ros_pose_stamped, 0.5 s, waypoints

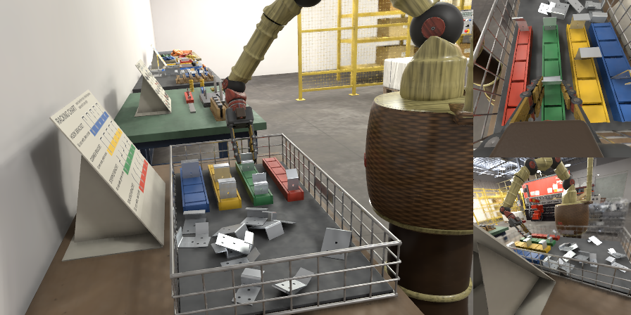R 583 -25 80, -26 59 -77, 91 41 0, 39. Base. Camera 264 1210 500, 26 -91 -31, -97 -25 -6
pose: {position: {x: 0.5828, y: -0.0254, z: 0.0802}, orientation: {x: -0.512, y: -0.789, z: -0.187, w: 0.284}}
gripper: {position: 0.0391}
base: {forward: 0.0000, left: 0.0000, turn_left: 0.000}

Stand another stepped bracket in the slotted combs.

pose: {position: {x: 0.5830, y: -0.0255, z: 0.0804}, orientation: {x: -0.516, y: -0.786, z: -0.187, w: 0.285}}
gripper: {position: 0.0503}
base: {forward: 0.0004, left: -0.0003, turn_left: 0.000}
